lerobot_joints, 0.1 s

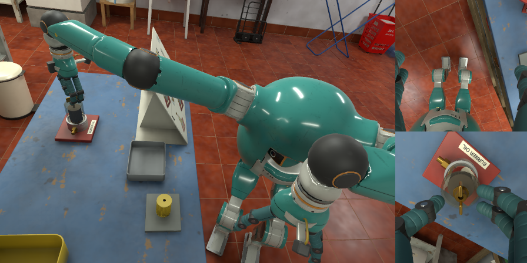R joints 146 69 93 69 62 89 9, 236 -740 930, 0 0 -100, 45 89 0, 38, tips 0 -29 145, 12 26 147, -12 26 147. L joints 146 34 -75 70 -68 104 -18, 504 -51 1009, 0 0 -100, 0 -100 0, 126, tips 0 75 145, 12 -74 147, -12 -74 147. Torso joints 311. Base. Camera 799 -184 1479, -73 -15 -67, -33 93 15
{"right_j1.pos": 146.3, "right_j2.pos": 68.9, "right_j3.pos": 92.6, "right_j4.pos": 68.7, "right_j5.pos": 61.9, "right_j6.pos": 89.2, "right_j7.pos": 9.3, "right_grip.pos": 30, "right_thumb_x.pos": 0.0, "right_thumb_y.pos": -28.9, "right_thumb_z.pos": 145.2, "right_index_x.pos": 11.5, "right_index_y.pos": 26.4, "right_index_z.pos": 146.5, "right_middle_x.pos": -11.5, "right_middle_y.pos": 26.4, "right_middle_z.pos": 146.5, "left_j1.pos": 146.0, "left_j2.pos": 33.6, "left_j3.pos": -75.4, "left_j4.pos": 70.2, "left_j5.pos": -67.5, "left_j6.pos": 103.6, "left_j7.pos": -17.8, "left_grip.pos": 100, "left_thumb_x.pos": 0.0, "left_thumb_y.pos": 75.2, "left_thumb_z.pos": 145.4, "left_index_x.pos": 11.5, "left_index_y.pos": -74.1, "left_index_z.pos": 146.5, "left_middle_x.pos": -11.5, "left_middle_y.pos": -74.1, "left_middle_z.pos": 146.5, "t1.pos": 311.5, "forward.pos": 0.0, "left.pos": 0.0, "turn_left.pos": 0.0}

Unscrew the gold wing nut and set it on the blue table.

{"right_j1.pos": 146.3, "right_j2.pos": 68.8, "right_j3.pos": 92.7, "right_j4.pos": 68.7, "right_j5.pos": 61.9, "right_j6.pos": 89.1, "right_j7.pos": 9.0, "right_grip.pos": 28, "right_thumb_x.pos": 0.0, "right_thumb_y.pos": -26.6, "right_thumb_z.pos": 145.1, "right_index_x.pos": 11.5, "right_index_y.pos": 24.1, "right_index_z.pos": 146.5, "right_middle_x.pos": -11.5, "right_middle_y.pos": 24.1, "right_middle_z.pos": 146.5, "left_j1.pos": 146.0, "left_j2.pos": 33.6, "left_j3.pos": -75.4, "left_j4.pos": 70.2, "left_j5.pos": -67.5, "left_j6.pos": 103.6, "left_j7.pos": -17.8, "left_grip.pos": 100, "left_thumb_x.pos": 0.0, "left_thumb_y.pos": 75.2, "left_thumb_z.pos": 145.4, "left_index_x.pos": 11.5, "left_index_y.pos": -74.1, "left_index_z.pos": 146.5, "left_middle_x.pos": -11.5, "left_middle_y.pos": -74.1, "left_middle_z.pos": 146.5, "t1.pos": 311.5, "forward.pos": 0.0, "left.pos": 0.1, "turn_left.pos": 0.0}
